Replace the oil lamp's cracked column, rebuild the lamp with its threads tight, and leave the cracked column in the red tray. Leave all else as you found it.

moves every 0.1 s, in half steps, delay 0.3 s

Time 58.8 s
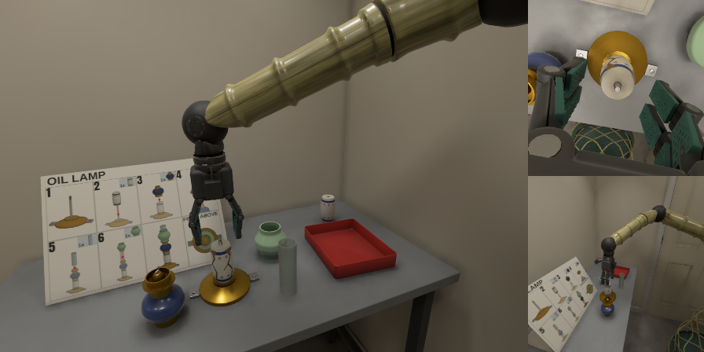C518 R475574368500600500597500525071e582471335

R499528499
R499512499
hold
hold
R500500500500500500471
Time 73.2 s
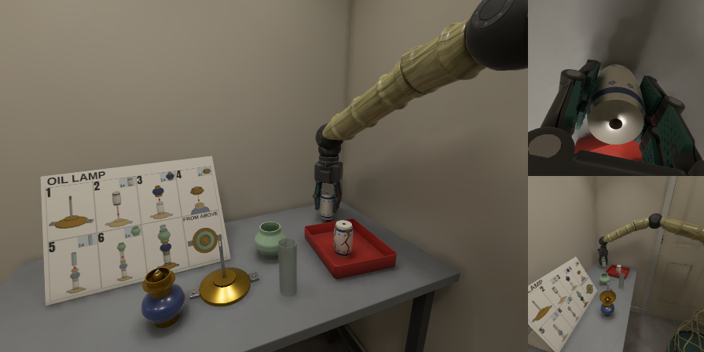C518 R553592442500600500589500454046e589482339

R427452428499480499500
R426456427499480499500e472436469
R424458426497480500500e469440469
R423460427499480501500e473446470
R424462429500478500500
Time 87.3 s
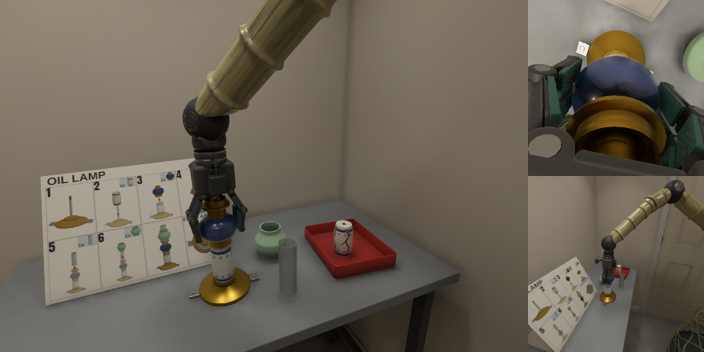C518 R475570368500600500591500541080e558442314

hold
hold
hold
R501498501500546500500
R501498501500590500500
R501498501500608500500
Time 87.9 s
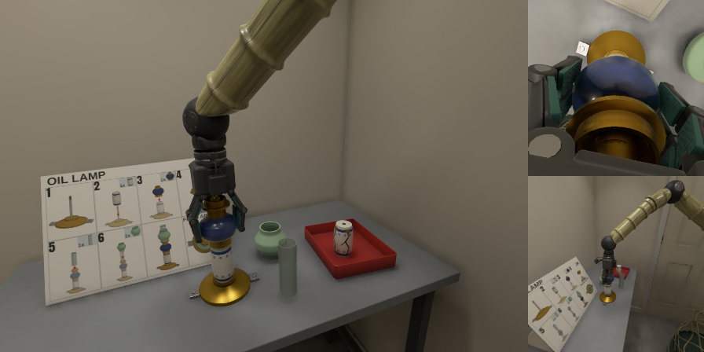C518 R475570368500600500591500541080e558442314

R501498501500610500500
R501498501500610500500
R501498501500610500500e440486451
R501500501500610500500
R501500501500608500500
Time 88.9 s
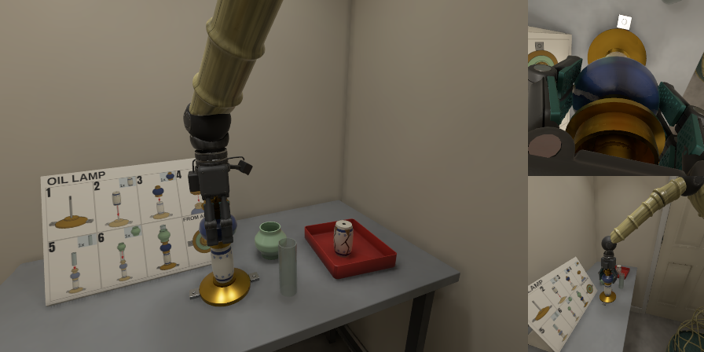C518 R475570368499600500512500401080e534435294

R500500503497592500500e497504503
R502500504499592501500e503502506
R502500504499592501500e503502506
R502500504499590501500e505502507
R502500504499590501500e506502508
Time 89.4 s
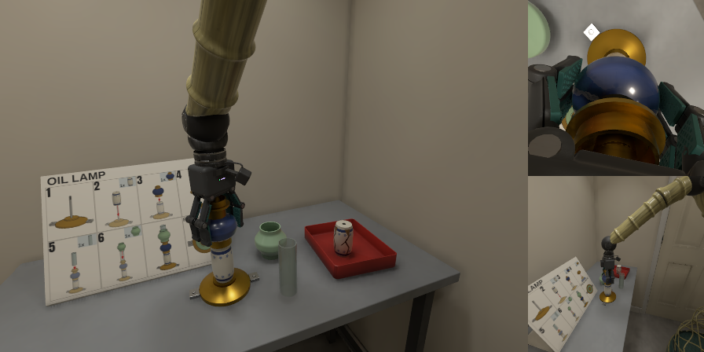C518 R475570368500600501431501428080e525436288

R502500504499590501500e508502510
R502500504500592503500e508500510
R502500504500592503500e506500505
R502500504500592503500e504500504
R502500504500592503500e506500505
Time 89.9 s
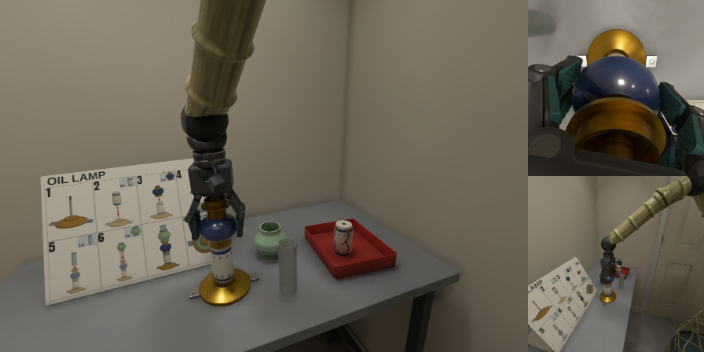C518 R475570367501600500400501504080e525437288

R502500504500590503500e506498505
R502500504500590503500e507498507
R502500504501592501500e506498505
R502500504501590501500e504498504
R503500503501590501500e501498501
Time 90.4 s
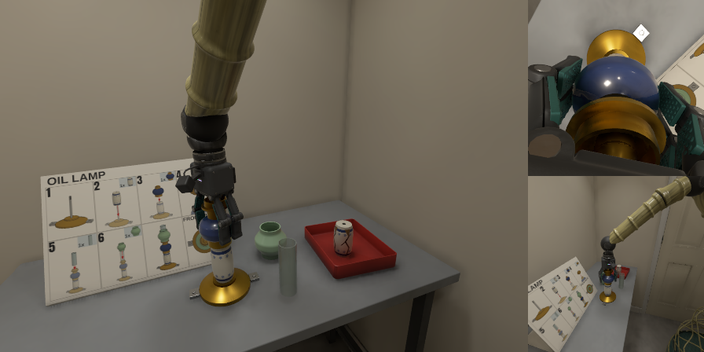C518 R475570368501600499438501579080e525437288

R503500503501588501500e500500500
R503500503501562501500
hold
hold
R500498500500500500500
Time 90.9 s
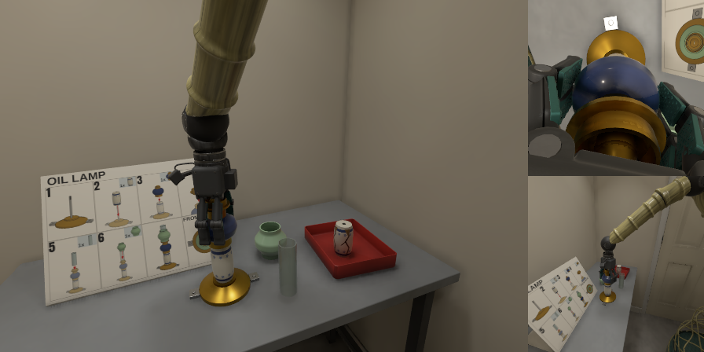C518 R475570368500600499515501599080e526437289

hold
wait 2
R500498500500500500513
R500500500
hold
hold
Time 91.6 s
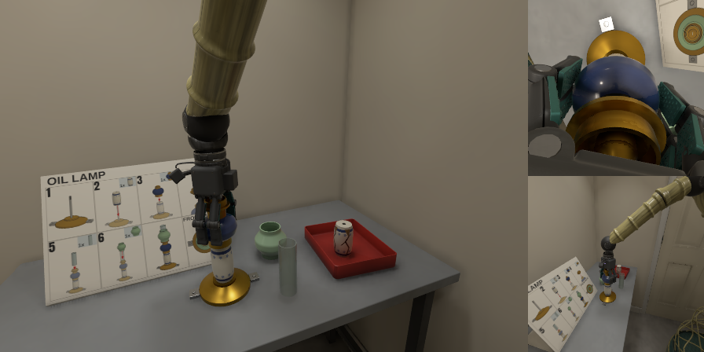C518 R475570368500600499520501598080e525437288

hold
R501500501501472499500
R501502501503428500500
R501502501501400501500
R503500500500392500500
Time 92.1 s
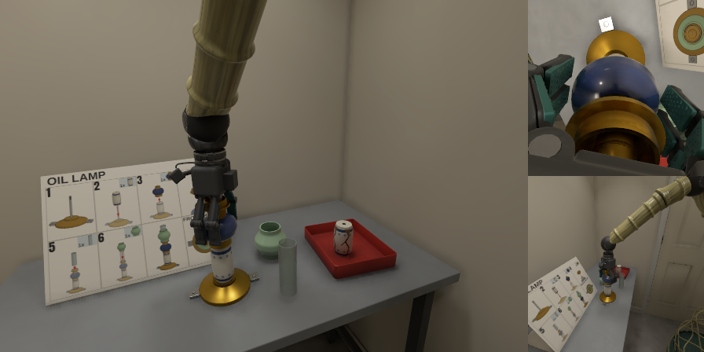C518 R475570368500600499520501598093e525437288

R503498500501392499500e560500549
R499498499501392499500
R500500500500392500500
R500500500500392500500
R500500500500392500500
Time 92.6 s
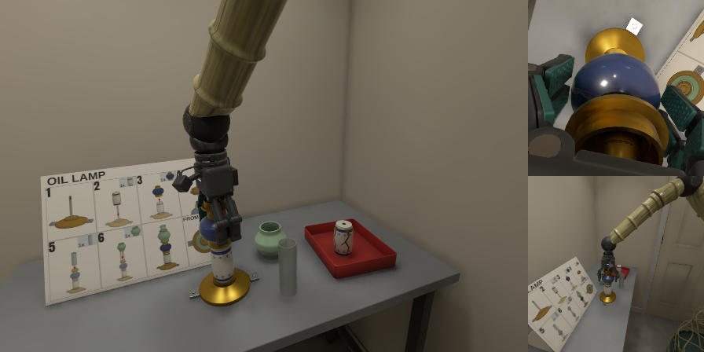C518 R475571368500600500439500579093e537436298

R499498499500392500500e556520545
R499500499500394500500
R500500500501392499500
R500500500501392499500e549528542
R501500499500392500500
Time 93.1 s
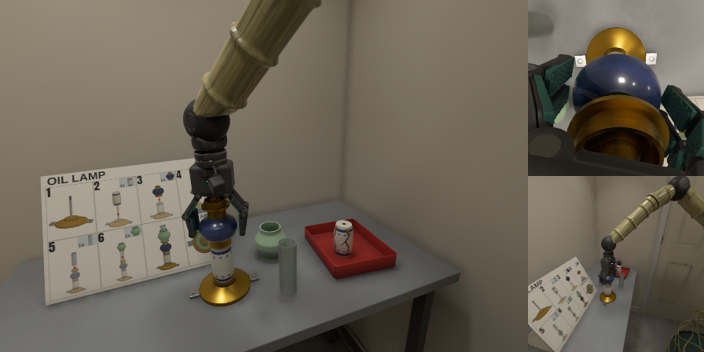C518 R475570368500600500401500489093e552439310

R501500501500394500500
R500500500500392500500
R499498499500392500500e541536532
R499500499500392500500
R500500500500394500500e535538529
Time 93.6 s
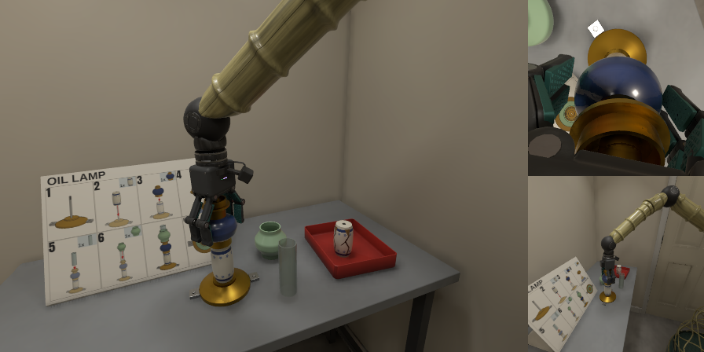C518 R476571368500600500457500410093e565447320

R500500500503392500500
R500500500503392500500e529536524
R500500497500392500500
R500500500500392500500
R500500500500392500500e524536519
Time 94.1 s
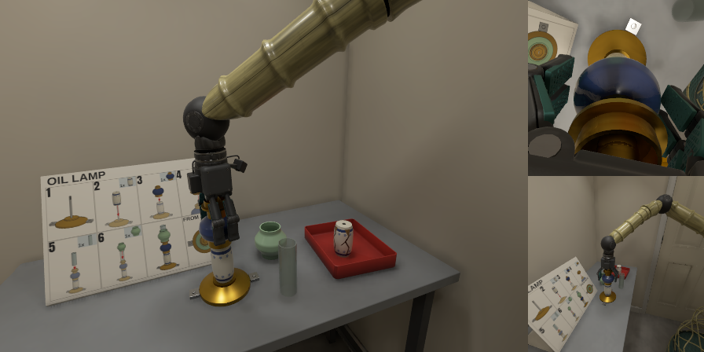C518 R475570368500600500555500416093e575456328

R499500499501392499500
R500500500501392499500e518534516
R499500499500420500500
R501500499500464500500
hold
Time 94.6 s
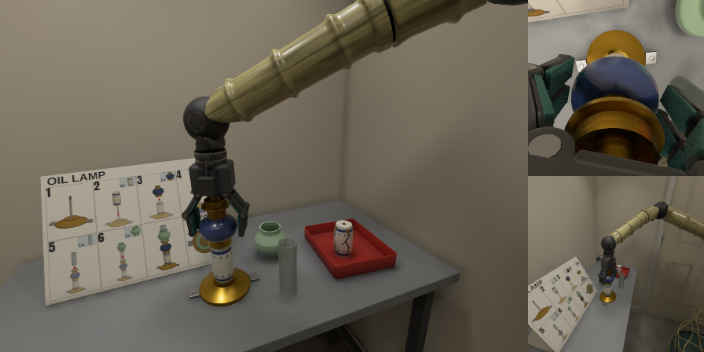C518 R476570368500600500600500502093e581466333

R499500499500502500482
hold
hold
R501500501500500500500
hold
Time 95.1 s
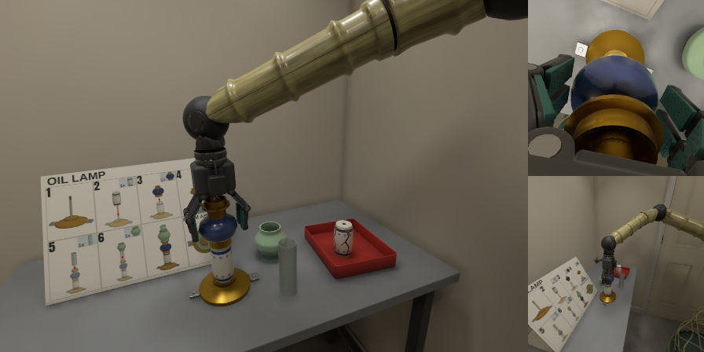C518 R475570368500600500593500538093e583469334

R501500501500528500493
R501500501500572500504e491480492
R500500500500600500500
R500500500499608501500e482468484
R500500500499610501500
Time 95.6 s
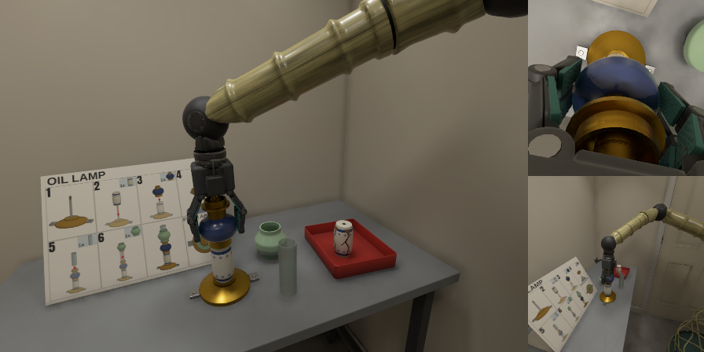C518 R475570368500600500597500523080e583468334

R500500500499610501500e479466481
R500500500500608500500
R500500500500608500500e473466479
R499500501500608500500
R499500501500608500500
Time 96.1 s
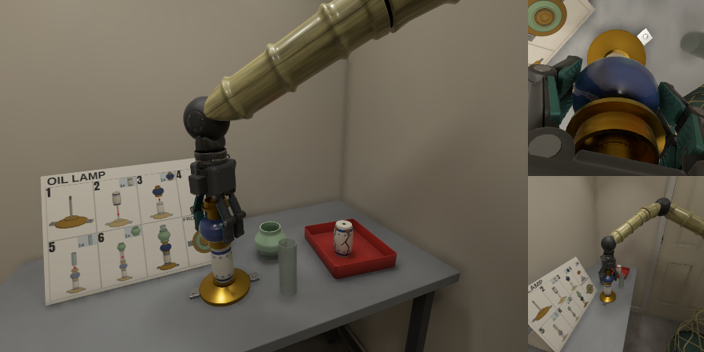C518 R475570368500600499571500429080e577460330

R499500501500608500500e463466472
R499500501499608499500
R499500501499608499500
R499500501497608500500e457470467
R499500501499608501500
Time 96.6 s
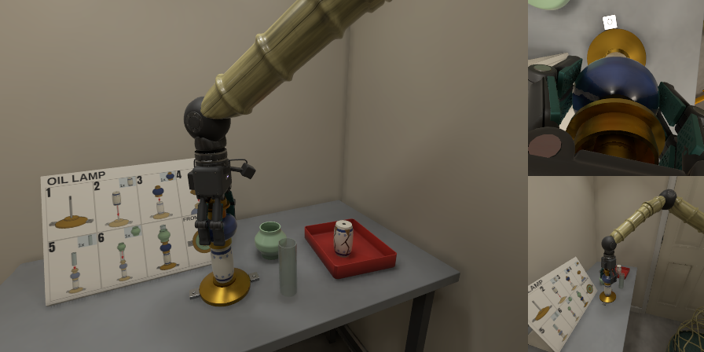C518 R476570368499600500477500403080e569450323

R499500501499608501500e456476465
R499498501499608501500
R499498501499608501500
R499498501499608501500e451482461
R499498501500608500500
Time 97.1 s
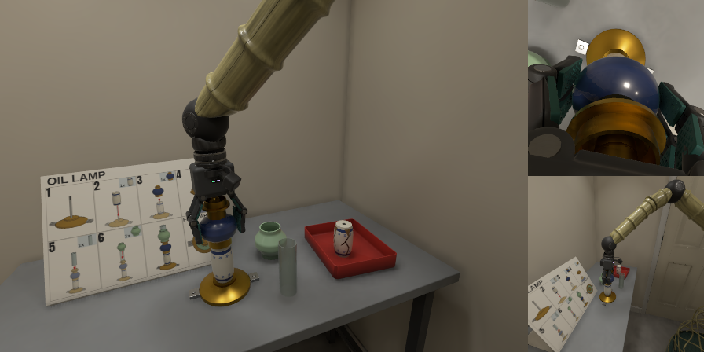C518 R475570368500600500405500468080e557442313

R500498503500608500500
R500498503500608500500e448488456
R500498503500608500500
R501498501500608500500
R501498501501608499500e444500452
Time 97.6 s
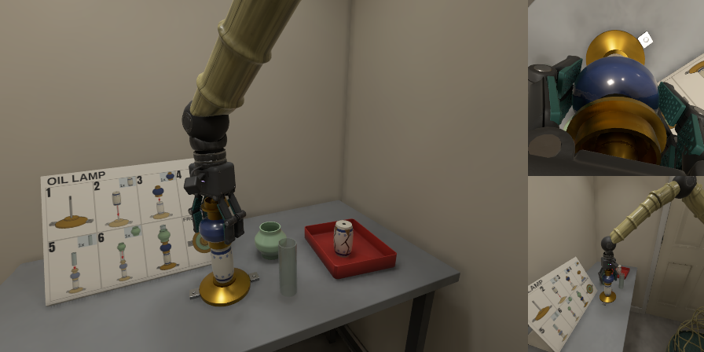C518 R475570368500600499424500564080e543437302

R501498501501606499500
R501498501500578500500
R501498501500536500500
hold
hold
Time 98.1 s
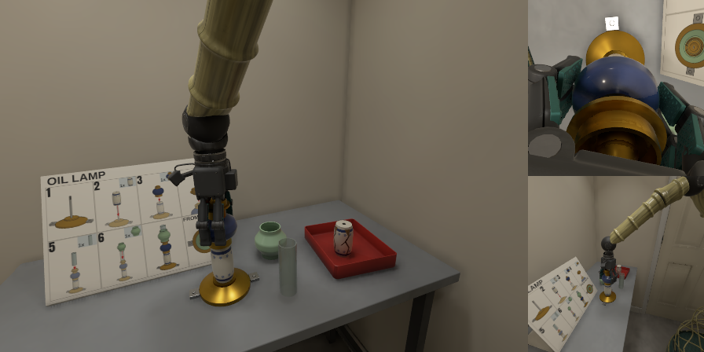C518 R475571368499600500512500599080e528436290

R500500500500500500500
hold
hold
hold
R500500500500500500500
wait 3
R500500500500500500512
hold
hold
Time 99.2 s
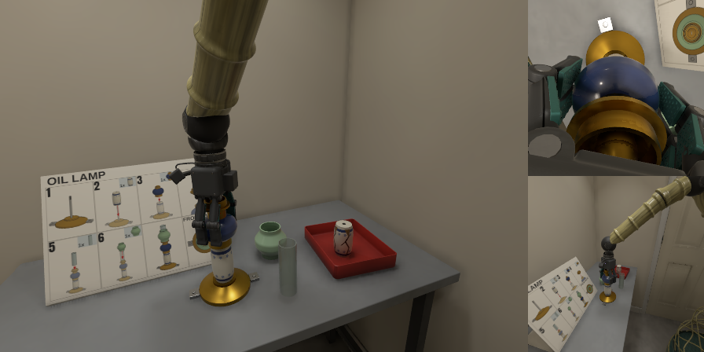C518 R475571368499600500521500598080e526437288

hold
R499500499500498500500
R501498499500466500500
R503498500501422499500
R501498501501398499500
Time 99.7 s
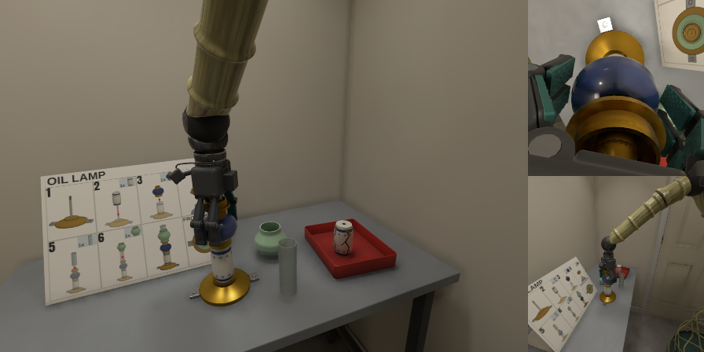C518 R475571368499600500521500598092e526437288

R500500500500392500500e558500550
R499500499500392500500
R500500500500392500500
R500500500501392499500e557510547
R500500500501392499500
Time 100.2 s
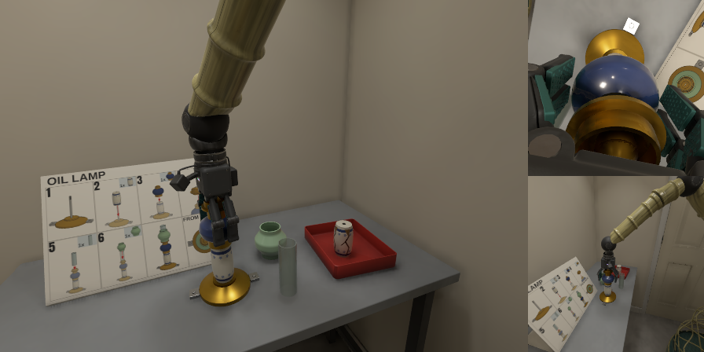C518 R475570368500600500445500584092e535436296

R500500500500392500500
R500498500500394500500
R500500500500394500500e552524544
R500500500500392500500
R500500500500392500500
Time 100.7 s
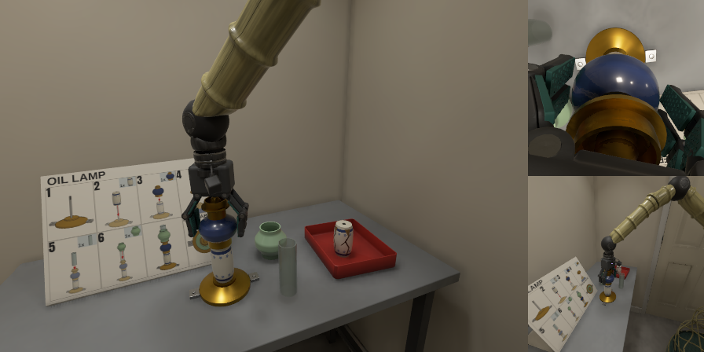C518 R475570368500600500400500497092e550439308

R499500499500392500500e547532537
R499500499501392499500
R500502500501392499500e544536535
R500500500500392500500
R501500499500394500500
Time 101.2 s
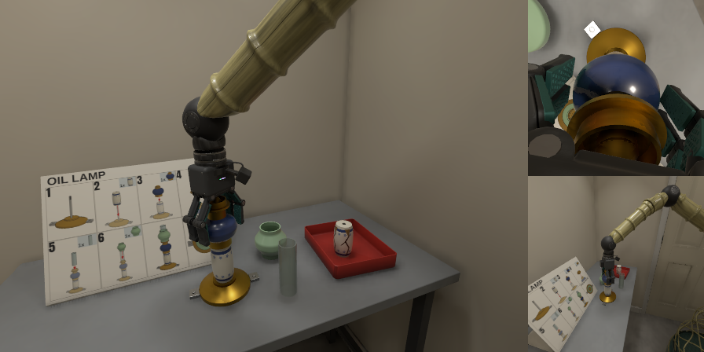C518 R475570368500600500450500413092e563446319

R500500500500394500500e535536527
R500500500500392500500
R500502500500392500500
R500500500501392501500e527534521
R499500499501392501500
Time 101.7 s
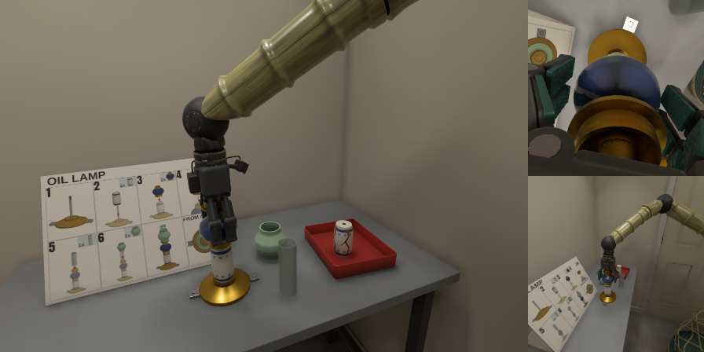C518 R475570368500600500547500412092e574456327

R500500500501392499500e524536519
R500502500501392499500
R500500500500394500500
R501500499500424500500e515524511
R500500500500468500500
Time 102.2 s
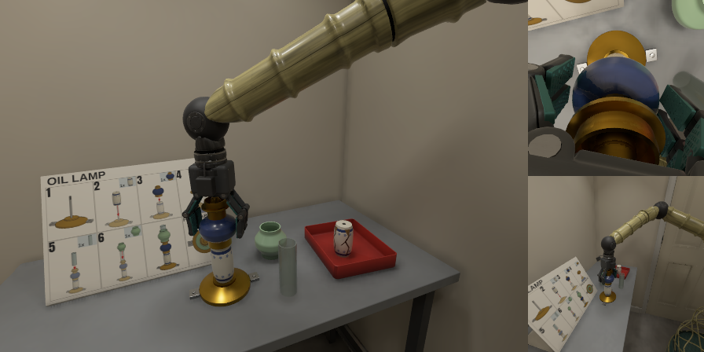C518 R475571368500600500600500494092e581465333

R500500500
R499500499500502500483
hold
hold
hold
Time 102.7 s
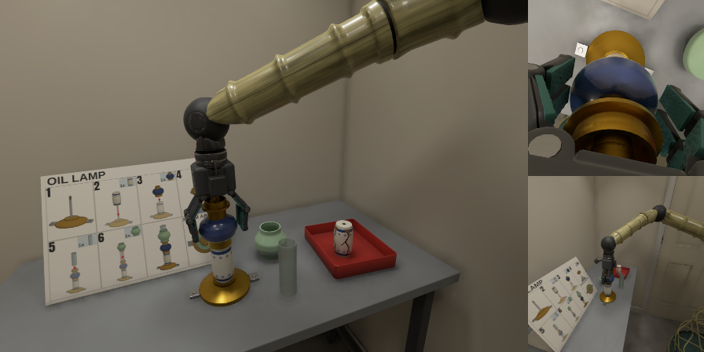C518 R475571368500600500593500538092e583470335

hold
R501500501500532500493
R500500500500576500504e487478491
R500500500500602500500
R500500500500608500500e481470485
R500500500500610500500
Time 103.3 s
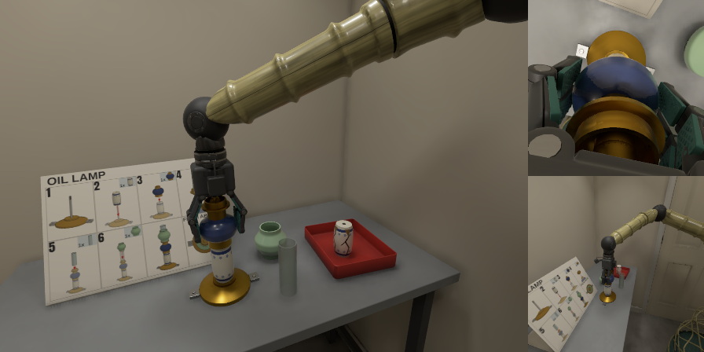C518 R475571368500600500596501529080e583469334

R500500500500610500500
R500500500500608500500e475466480
R500500500500608500500
R499500501499608501500
R497500500499608501500e466466475
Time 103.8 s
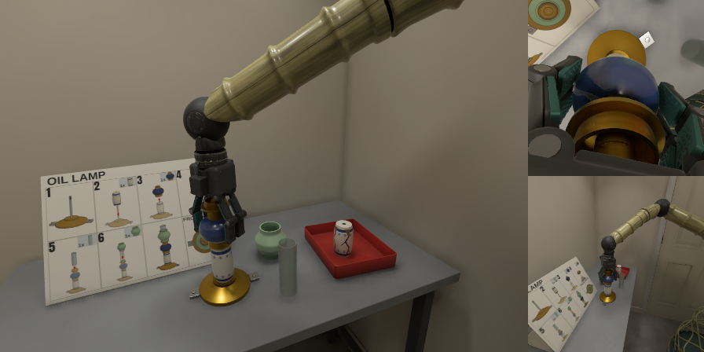C518 R475571368500600500576500436080e577460330

R497500500499608499500
R497500500499608499500
R497500500497608500500e460470469
R497500503499608501500
R497500503499608501500e459474468
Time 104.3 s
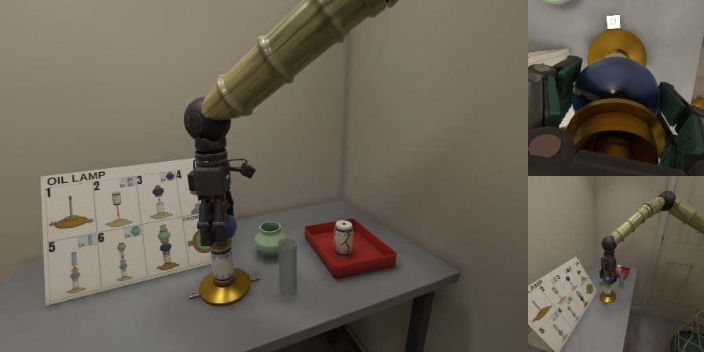C518 R476571368500600500485500401080e569450323

R497500503499608501500
R497500503499608501500
R497500503499608501500
R497500503499608501500e453482463
R499500501499608501500
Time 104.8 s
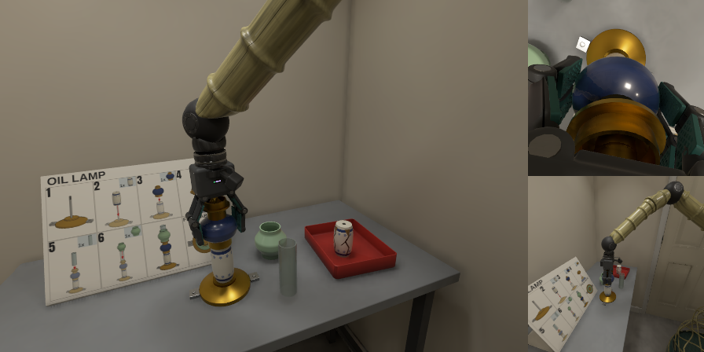C518 R475571368500600500408500460080e557442314

R500500503501608501500
R500500503501610501500e447488454
R500500503500608500500
R500498503500606500500
R500498503500608500500
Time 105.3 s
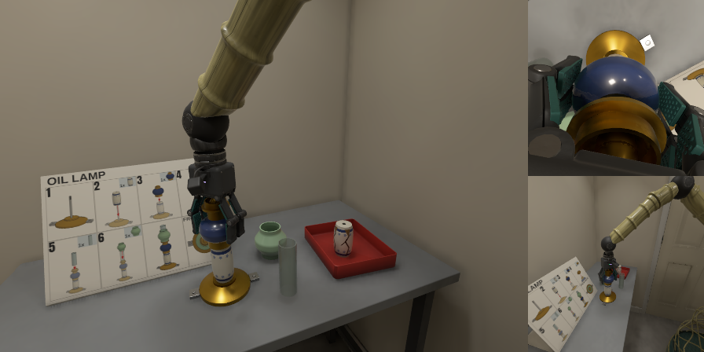C518 R475571368500600499418500557080e543437303

R501498501500608500500e447502454
R501498501501576499500
R501498501501532499500
hold
hold
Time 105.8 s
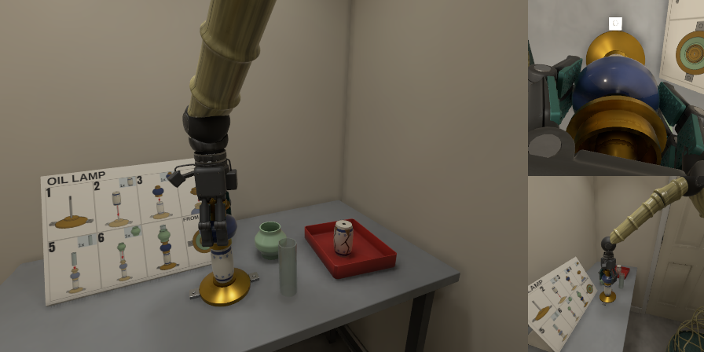C518 R475571368499600499506501600080e529436291

R501498501500498500512
hold
hold
hold
R499500499500486500500
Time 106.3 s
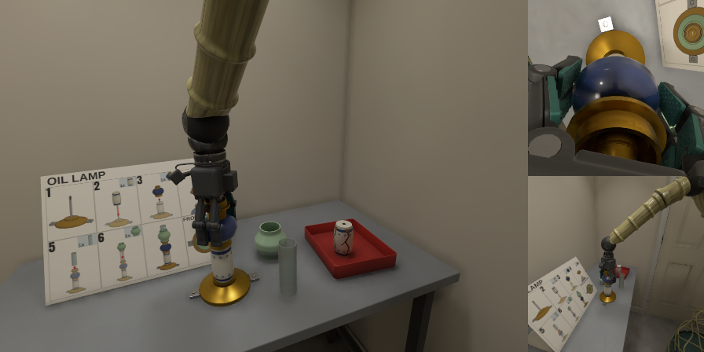C518 R475571368500600500521500598082e526437289

R499500499501446499500
R500500500501408499500
R501500499500394500500e560498549
R500500500500392500500
R500500500500392500500
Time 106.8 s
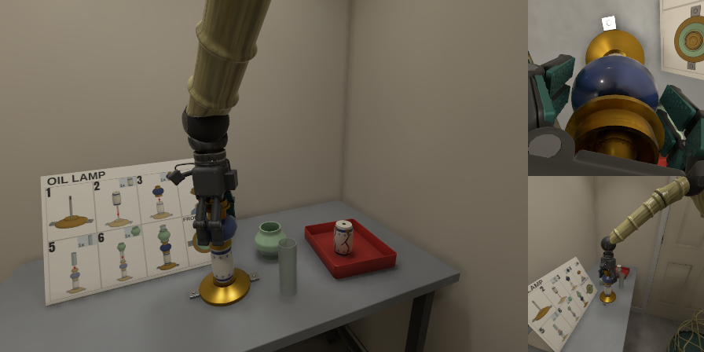C518 R475571368500600500503500600092e528436291

R499500499500392500500
R500500500500392500500e559512548
R501500501500392500500
R500500500500392500500
R500500497500392500500e552524544
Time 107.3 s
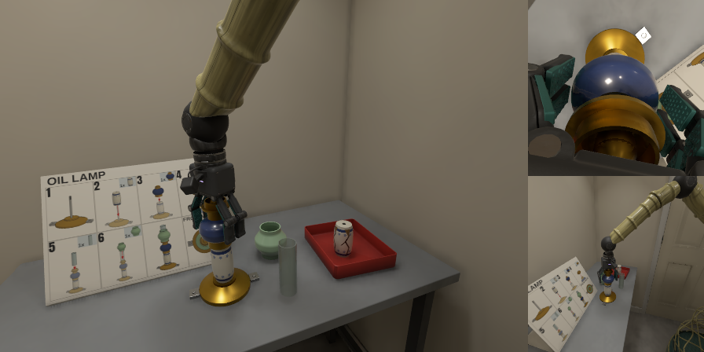C518 R475571368500600500417500555092e543437303

R499500499500392500500
R501500501500392500500
R500502500501392501500e549532539
R499500499501394501500
R501500499501394499500
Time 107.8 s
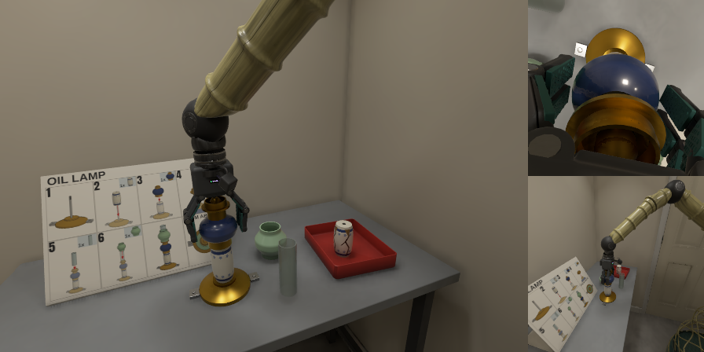C518 R475571368500600500409500458093e558443314

R500498500501392499500e540536533
R499502499500392500500
R501502501500394500500
R500500500500392500500e532536527
R499498499500392500500
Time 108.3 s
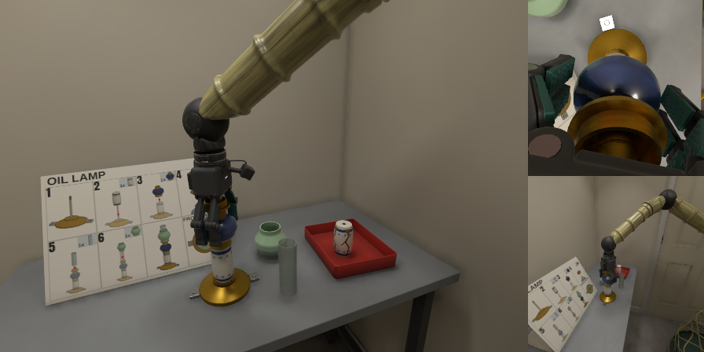C518 R475571368500600500489500401093e570451324

R500500500500392500500e528538523
R500502500501392499500
R500500500503392500500e524534519
R499500499501392501500
R500500500500394500500
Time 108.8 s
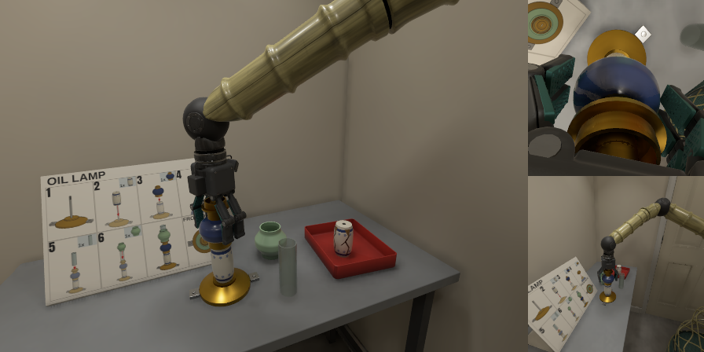C518 R475571368500600499578500438092e578461331

R500502500500406500500e515532513
R500500500500446500500
hold
hold
R499498499500502500483
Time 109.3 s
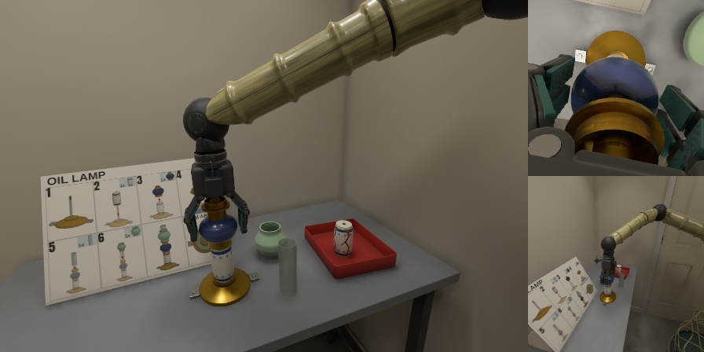C518 R475571368500600500595500530092e583470335

R499500499
R501500499500500500500
hold
R503502500501514499500
R501502499500554500493
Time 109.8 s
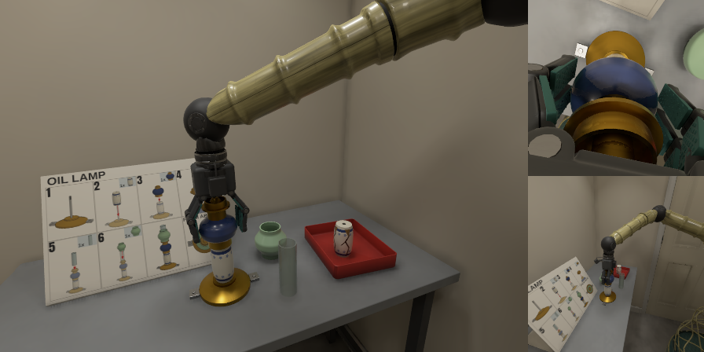C518 R475571368499600500593501537081e584471335

R501502499499592499500e484474488
R501502499499608499500
R501502499500608500500e479468484
R501502499500608500500
R499502499499608499500e476468481
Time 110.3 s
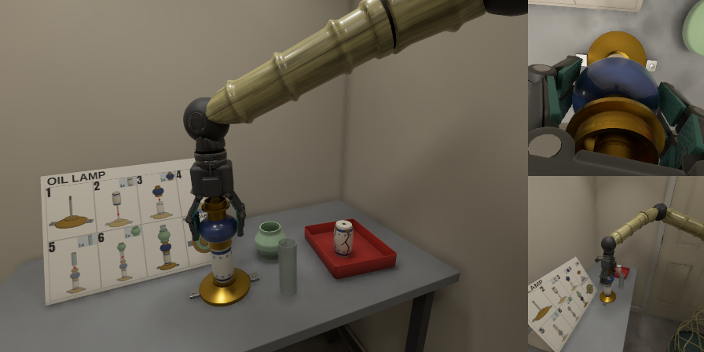C518 R475571368499600500600501502081e582467334

R499500499499608499500
R499500499499608499500
R497500500499610499500e468468476
R497500500499610499500
R497500500497608500500
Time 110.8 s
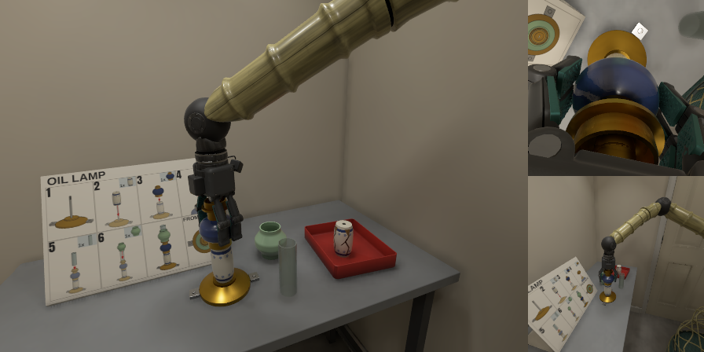C518 R476571368499600500554500416081e576458329

R496500502497608500500e462470471
R496500502497608500500
R496500502499608501500
R497500503499608501500e459474468
R497500503499608501500
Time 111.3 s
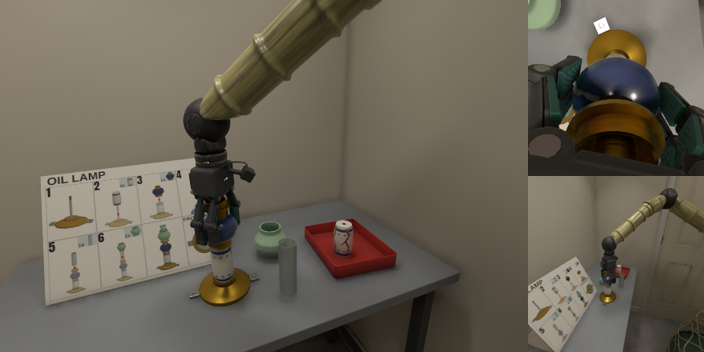C518 R476571368500600501456501410081e566448321

R496500504499608501500
R496500504500608503500e453480463
R499500504501608501500
R499500504500610500500
R499498504500608500500
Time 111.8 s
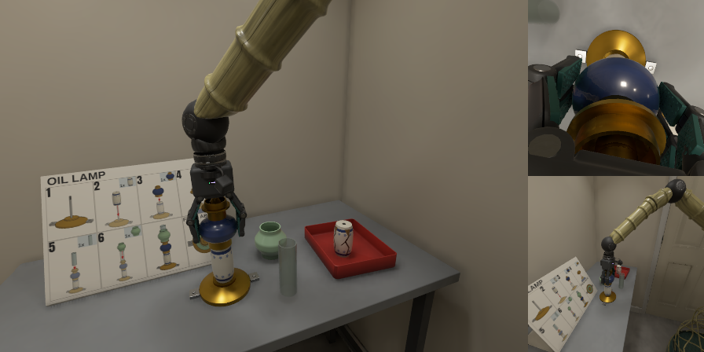C518 R475571367500600500401500490081e554441311

R499498504500608500500e447490457
R502498504500608500500
R502498504500608500500
R502498504501608499500
R501498501501596499500e451504458
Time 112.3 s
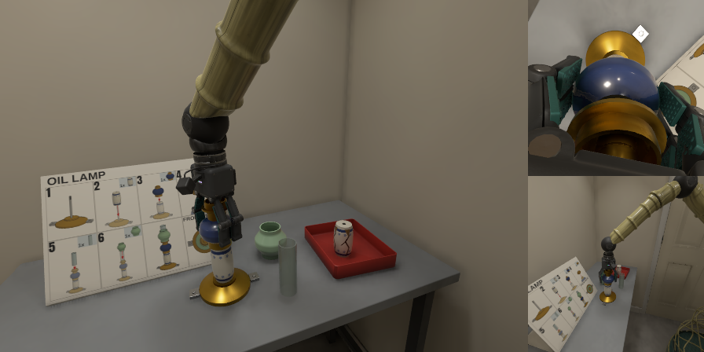C518 R475571367500600499440500580081e540437300

R501498501501556499500
hold
hold
R500500500500500500500
hold
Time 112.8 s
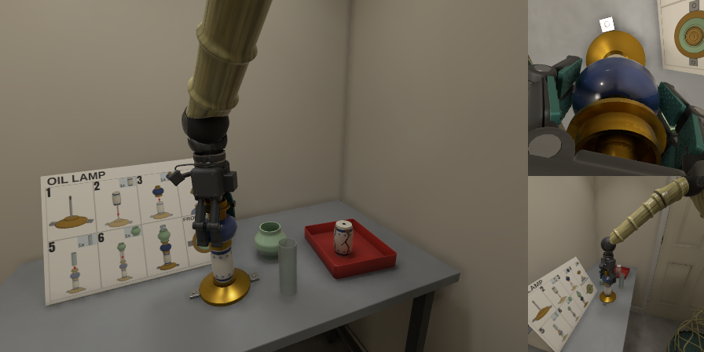C518 R475571368500600500520501598081e528437290

hold
hold
hold
R500500500500500500512
hold
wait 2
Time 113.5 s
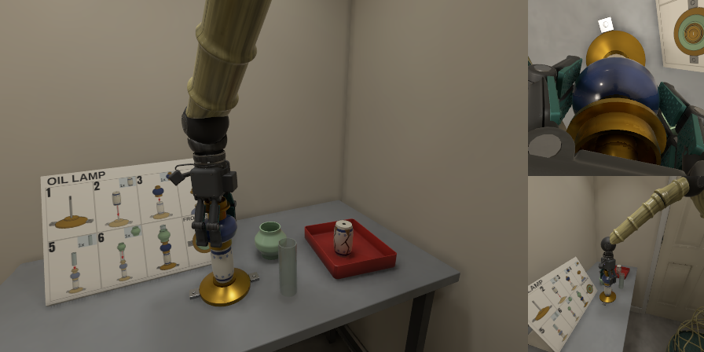C518 R475571368500600500521501598081e527437290

R501498499500474500500
R503498500501430499500
R501498501503400500500
R501500501500392500500e560500549
R500500500500392500500
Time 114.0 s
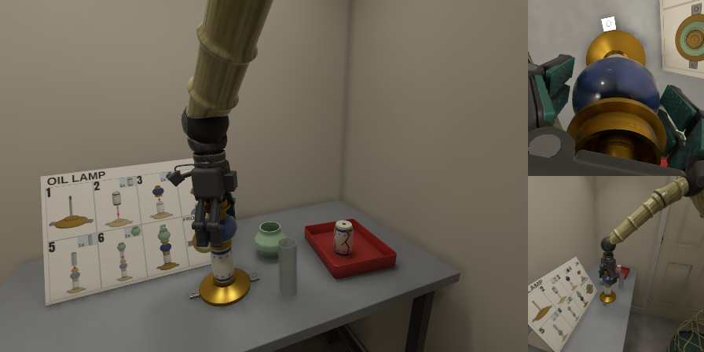C518 R475571368500600500507500600093e528437291

R500500500500392500500
R500500500500392500500
R500500500500392500500e557516547
R500500500500394500500
R500500500500392500500e553524546
